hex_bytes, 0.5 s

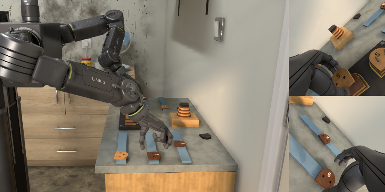R 37 378 777, 1 100 0, 98 -1 19, 61, tips 13 2 105, 20 76 105, 5 76 105, -9 34 56, -18 33 50. L -51 337 1148, 0 100 0, -100 0 -3, 39, tips 13 -13 105, 20 -64 105, 5 -64 105, -8 -36 47, -18 -36 43. Base. Camera 423, 0 27 96, 100 -2 0

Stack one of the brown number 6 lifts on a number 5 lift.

7DF80E97A80280387872280086F8018007868008007918018008008008008008008067FC8717D47987E3B53800800800800800800800800800800800800800800800800800800
